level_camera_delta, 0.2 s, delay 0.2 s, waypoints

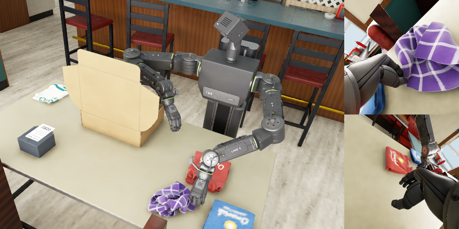R 92 909 1192, 0 100 0, 56 0 -83, 45, tips 13 11 105, 17 68 106, 4 68 105, -10 69 102, -23 70 91. L 183 1018 821, -1 100 -1, 40 2 92, 0, tips 12 -30 105, 17 -40 105, 3 -42 105, -10 -38 102, -23 -40 92. Base. Camera 1031, 5 58 82, 100 -9 0

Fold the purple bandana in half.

R500500499500502500501t500500500i501500500m499500500r500500500l499501500 L501475499t503475489i499513494m501507496r500500500l500499500 B500500500
